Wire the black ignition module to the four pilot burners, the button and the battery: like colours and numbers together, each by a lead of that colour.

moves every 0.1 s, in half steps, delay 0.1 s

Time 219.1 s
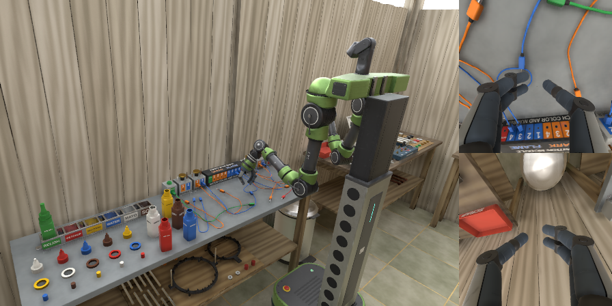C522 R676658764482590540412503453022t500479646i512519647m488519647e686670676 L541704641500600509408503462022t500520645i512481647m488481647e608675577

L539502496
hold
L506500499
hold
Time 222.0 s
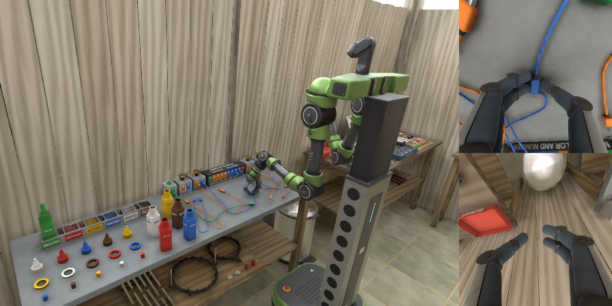C522 R676658764482590540412503453022t500479646i512519647m488519647e686670676 L546721641501600509407504464014t500518646i512486647m488486647e612674572

Li500505500m500506500
Lt500499500i500505500m500501500
Lt500490496i500507497m500508496
Lt500480490i500514493m500515492
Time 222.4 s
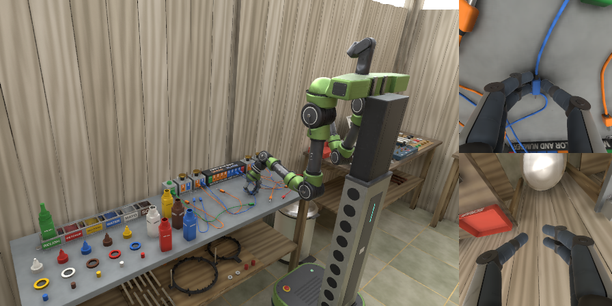C522 R676658764482590540412503453022t500479646i512519647m488519647e686670676 L546721641501600509407504464010t500516646i512488647m488489647e612674572

Lt500473485i500520489m500521489
Li500520490
L501494496
L502482491t500477488
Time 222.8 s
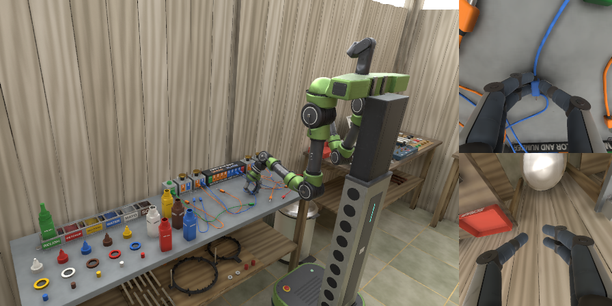C522 R676658764482590540412503453022t500479646i512519647m488519647e686670676 L546721641502600509407505464006t500512643i512489646m488489646e612674572

L504466488t500479490i500518492m500519491
L507454482t500484493i500514494m500515493
L508452481
L505460484
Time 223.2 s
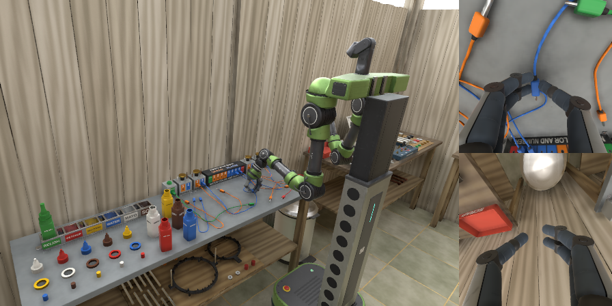C522 R676658764482590540412503453022t500479646i512519647m488519647e686670676 L547715638502600509407505464006t500513644i512489646m488489646e613674571

L504474488
hold
hold
hold
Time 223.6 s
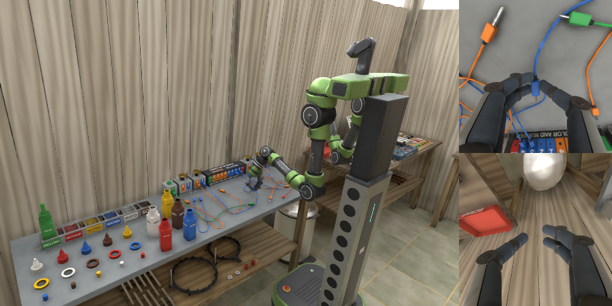C522 R676658764482590540412503453022t500479646i512519647m488519647e686670676 L548712637502600509407505464006t500513644i512489646m488489646e613674570

hold
L493486512
L485472529
L470464553502498494500
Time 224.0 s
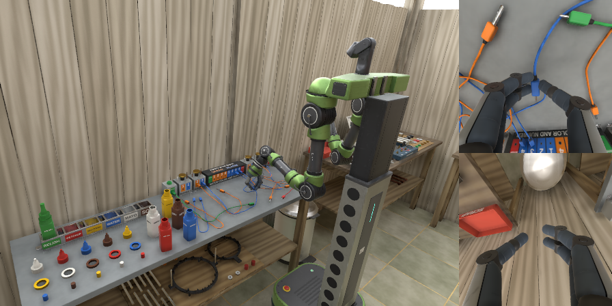C522 R676658764482590540412503453022t500479646i512519647m488519647e686670676 L547710639502600509407505464006t500513644i512489646m488489646e612674573

L458466571506494487500
L447478588510490478500
L442488594515488471500
L441496599518486468500
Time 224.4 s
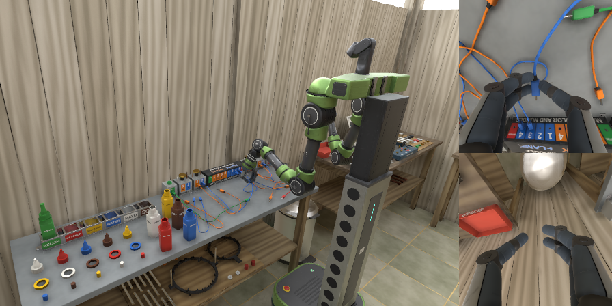C522 R676658764482590540412503453022t500479646i512519647m488519647e686670676 L537706656515598516411520459006t500513644i512489646m488489647e599674588

L441500599519486467500t500481491i500516493m500517492
L441502599519486467500t500479489i500518491m500519491
L443506593520486470500t500477488i500520490m500521490
L451518576516488477500
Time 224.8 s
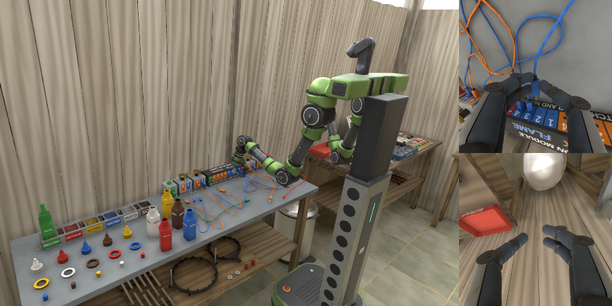C522 R676658764482590540412503453022t500479646i512519647m488519647e686670676 L528706672530591527419540456006t500512643i512489646m488489646e584668603

L462532557511492486500t500477488
L475540534
L485536519
L494524508
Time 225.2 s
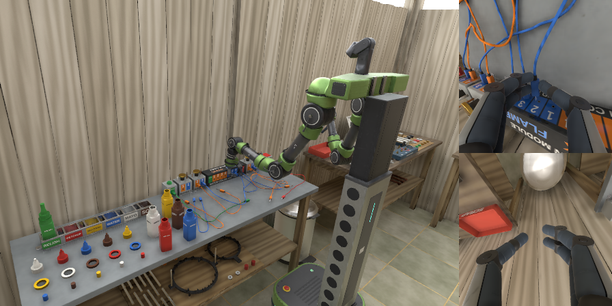C522 R676658764482590540412503453022t500479646i512519647m488519647e686670675 L523712680535588532424547455006t500512643i512489646m488489646e577665609

Lt500482492i500516493m500517493
Lt500484493i500514494m500515493
hold
L501498498
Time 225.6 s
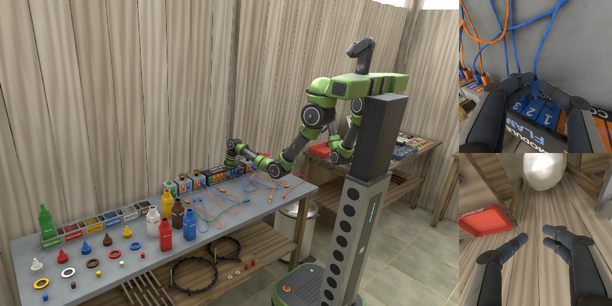C522 R676658764482590540412503453022t500479646i512519647m488519647e686670675 L523714681535588532424547455006t500513644i512489646m488489647e577665609

L500498500
L496498505
L491498511
L487498516
L486498517
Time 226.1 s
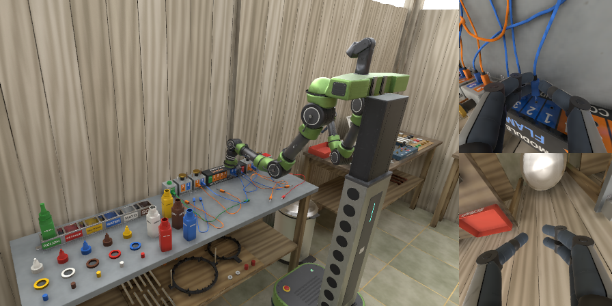C522 R676658764482590540412503453022t500479646i512519647m488519647e686670676 L522714682535588532424547455006t500513644i512489646m488489647e576664611

L485498519
L484498520t500482492i500515493m500516493
L484498520t500480490i500517492m500518491
L480496522t500478489i500519491m500520491
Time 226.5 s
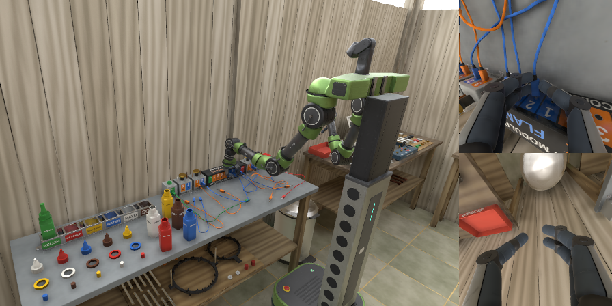C522 R676658764482590540412503453022t500479646i512519647m488519647e686670676 L520714684536588532424547455006t500512643i512488646m488488647e573661613

Lt500477488i500521490m500522490
hold
L497496503
L504496495
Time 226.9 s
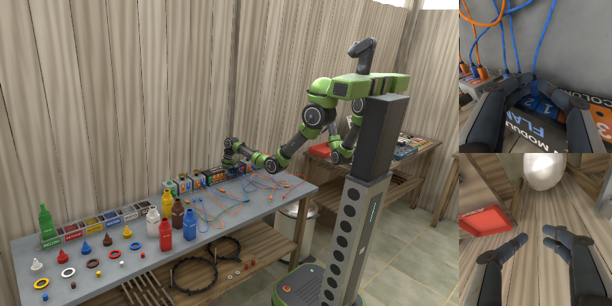C522 R676658764482590540412503453022t500479646i512519647m488519647e686670676 L519714685536588531424547455006t500511643i512488646m488488647e572661614

L505496494
hold
hold
hold
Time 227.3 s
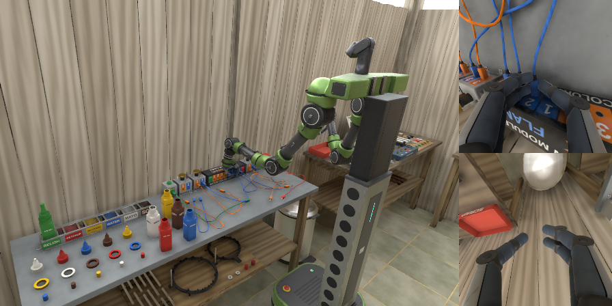C522 R676658765482590540412503453022t500479646i512519647m488519647e686670676 L519714685535588532424547455006t500512643i512489646m488488647e574662613

Lt500480490i500518492m500519491
Lt500491496i500508496m500509495
Lt500504501i500497500m500497499
Lt500508502i500492500m500493500
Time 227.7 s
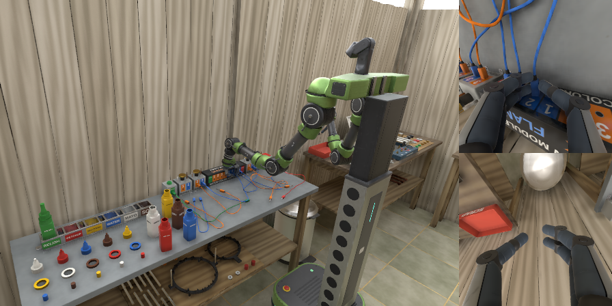C522 R676658764482590540412503453022t500479646i512519647m488519647e686670676 L519714685535588533424547455008t500513644i512488646m488488646e574662613

L503498497t500508502i500492500m500492500
Lt500506501
Lt500502500i500498500m500498500
hold
